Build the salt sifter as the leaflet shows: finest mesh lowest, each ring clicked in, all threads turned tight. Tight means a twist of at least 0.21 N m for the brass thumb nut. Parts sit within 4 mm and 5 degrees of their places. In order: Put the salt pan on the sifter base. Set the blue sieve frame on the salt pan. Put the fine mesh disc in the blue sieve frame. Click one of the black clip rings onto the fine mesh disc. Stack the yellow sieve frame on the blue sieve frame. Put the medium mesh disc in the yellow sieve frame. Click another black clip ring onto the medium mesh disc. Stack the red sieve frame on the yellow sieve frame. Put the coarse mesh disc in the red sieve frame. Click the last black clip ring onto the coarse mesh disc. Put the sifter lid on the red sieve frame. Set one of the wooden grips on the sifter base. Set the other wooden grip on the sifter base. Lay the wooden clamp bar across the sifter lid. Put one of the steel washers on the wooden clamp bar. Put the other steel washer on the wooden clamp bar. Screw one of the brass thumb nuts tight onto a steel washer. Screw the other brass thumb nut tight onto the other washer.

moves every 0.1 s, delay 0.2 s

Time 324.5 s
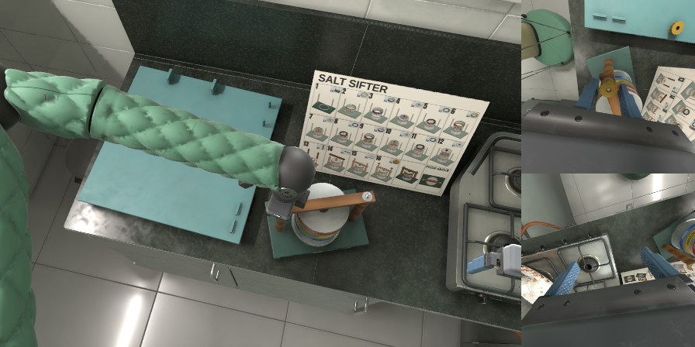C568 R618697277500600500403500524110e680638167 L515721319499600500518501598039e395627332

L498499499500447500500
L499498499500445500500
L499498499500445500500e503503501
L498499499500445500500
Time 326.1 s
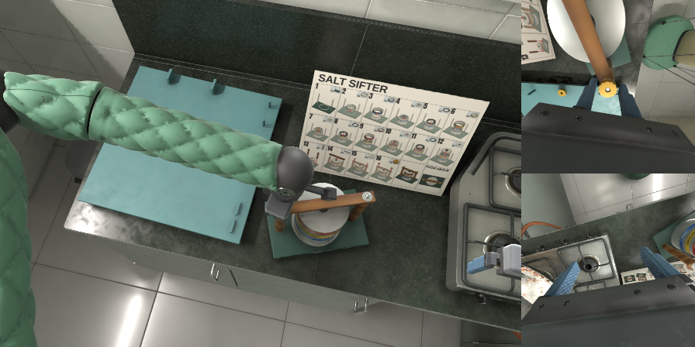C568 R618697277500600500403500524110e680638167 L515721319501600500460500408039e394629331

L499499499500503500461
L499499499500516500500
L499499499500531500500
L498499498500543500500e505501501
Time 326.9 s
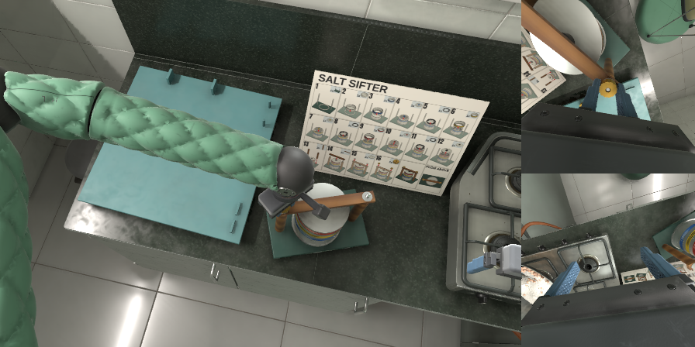C568 R618698277500600500403500524110e680639167 L515721319501600499410500457029e394628331

L499499499500554500500
L499499499500555500500e505500502
L498499499500554500500
L499499499500553500500e506499501
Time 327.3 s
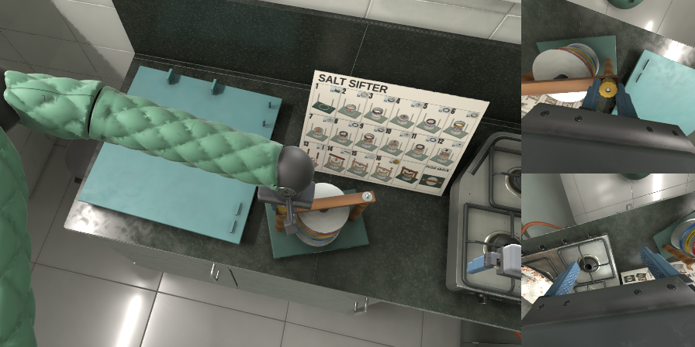C568 R618697277500600500403500524110e680638167 L515721319500600499407500537029e395628332

L499499499500554500500
L499499499500555500500
L499499499500554500500e504501502
L499499498500554500500
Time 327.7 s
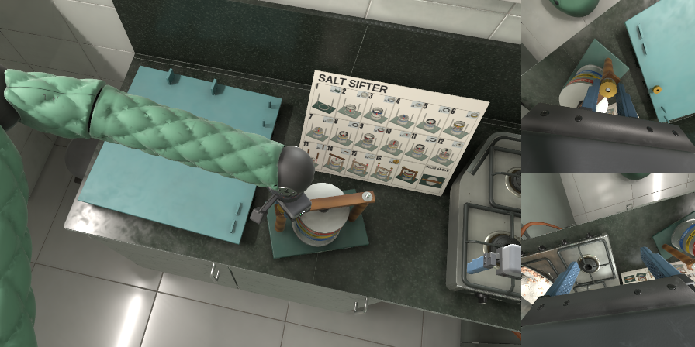C568 R618698277500600500403500524110e680639167 L515721319499600500463500593029e395628331

L499499498500555500500e506499501
L499499498500555500500
L499499498500555500500
L499499498500553500500e503503502
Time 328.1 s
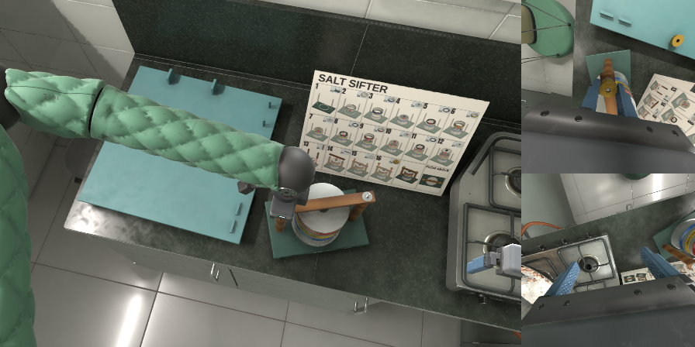C568 R618698277500600500403500524110e680639167 L515721319499600500542500591029e396627331

L499499498500554500500e504499502
L499499498500555500500
L499499498500555500500e503503501
L499499498500554500500e503502501
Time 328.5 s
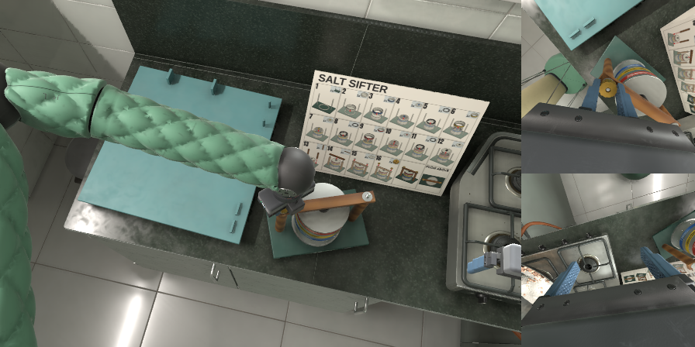C568 R618697277500600500403500524110e680638167 L515721319500600501595500532029e396626332

L499499498500554500500
L499499498500555500500e505500501
L498499498500554500500
L498499498500555500500e504501501
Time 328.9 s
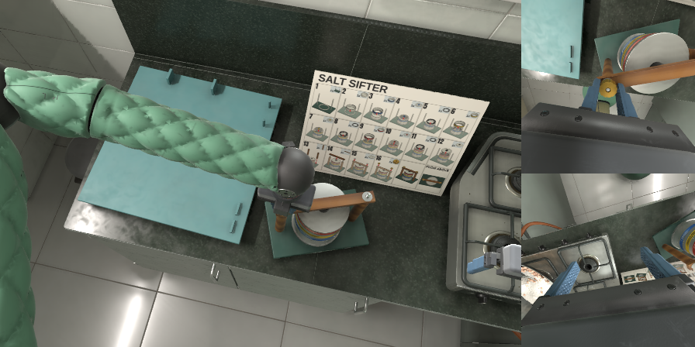C568 R618697277500600500403500524110e680638167 L515721319500600501589500453029e395626331

L498499498500553500500
L498499498500548500500
L498499498500539500510e505502501
L498499498500523501500
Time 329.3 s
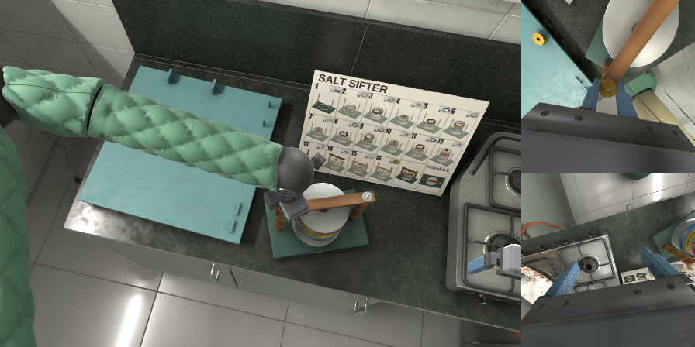C568 R618697277500600500403500524110e680638167 L515721319501600501529500404029e395626331

hold
L499499499500501500500
L499498500500497500500
L499498500500484500500
